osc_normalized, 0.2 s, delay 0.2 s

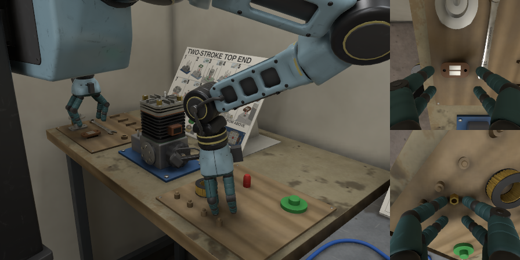R 262 -221 18, 10 -14 -98, 83 57 1, 22, tips 19 -19 131, 19 19 131, -19 19 132, -19 -19 131. L 359 360 63, 0 0 -100, 98 -21 0, 64, tips 18 40 131, 19 -40 131, -19 -40 131, -19 40 131. Base. Camera -278 -561 412, 74 57 -34, 61 -79 0

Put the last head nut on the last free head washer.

[0.000, 0.000, 0.000, 0.000, 0.000, 0.000, 0.79, 0.000, 0.008, 0.000, 0.000, 0.000, 0.000, 0.000, -0.010, 0.004, 0.000, 0.010, 0.004, 0.000, 0.000, 0.000, 0.000, 0.000, 0.000, -0.15, 0.000, 0.000, 0.000, 0.000, 0.000, 0.000, 0.000, 0.000, 0.000, 0.000, 0.000, 0.000, 0.000, 0.000, 0.000]
